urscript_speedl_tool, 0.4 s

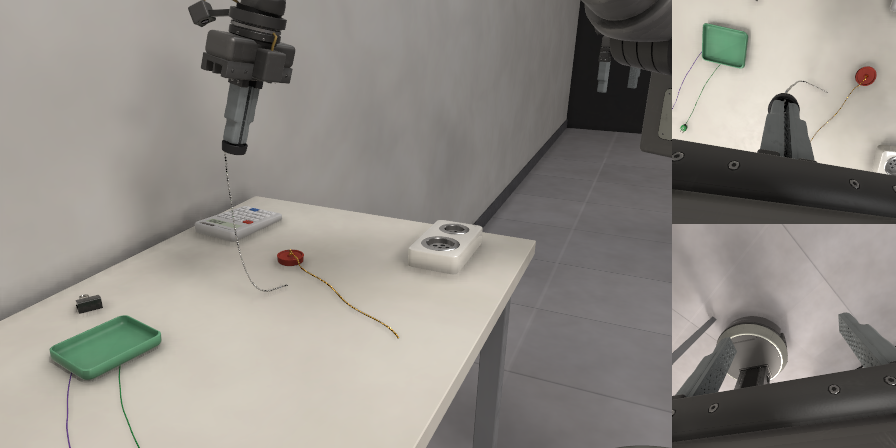R 702 231 1590, 0 100 0, 85 0 53, 110. L -131 171 798, -25 97 -2, 62 17 77, 3. Base. Camera 421, 0 35 94, 100 1 0

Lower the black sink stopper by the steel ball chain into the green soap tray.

speedl(in_tool([0.000, 0.000, 0.000, 0.00, 0.00, 0.00]), a=5) # right
rq_move(0) # right
speedl(in_tool([0.005, -0.151, 0.186, 0.09, 0.06, -0.16]), a=5) # left
rq_move(254) # left
set_base([0.000, 0.000, 0.000])
